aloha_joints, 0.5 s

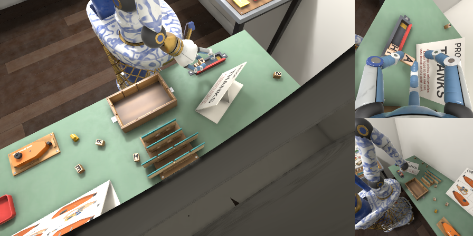R joints -13 12 -25 147 77 48 -75, 370 108 96, 23 62 -75, 97 -14 19, 33, tips 0 -32 147, 30 17 147, -6 5 147. Torso joints 467. Camera 737 -255 736, -34 21 -91, 59 81 -3
[-0.221, 0.216, -0.435, 2.561, 1.347, 0.836, -1.312, 0.23, 0.000, -0.032, 0.147, 0.030, 0.017, 0.147, -0.006, 0.005, 0.147, 0.467]

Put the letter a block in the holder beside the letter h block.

[-0.276, 0.336, -0.335, 2.558, 1.445, 0.864, -1.374, 0.13, 0.000, -0.023, 0.144, 0.030, 0.017, 0.147, -0.001, -0.006, 0.142, 0.467]
